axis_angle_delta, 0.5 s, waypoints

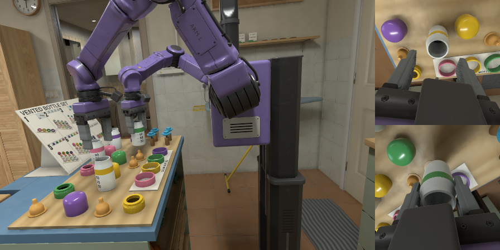R 439 -65 138, 1 0 -100, -44 -90 0, 55. L 476 184 168, 0 1 -100, -31 -95 0, 70. Base. Camera 137 784 344, 10 -97 -23, -99 -8 -8

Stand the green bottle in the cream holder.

right position: -8.0 6.6 -1.9; rotation: 0.06 0.23 -0.97 2.9; gripper: 4.5
left position: -0.2 -0.1 -3.4; rotation: -0.17 -0.19 -0.97 0.7
base: 0.0 0.0 0.0
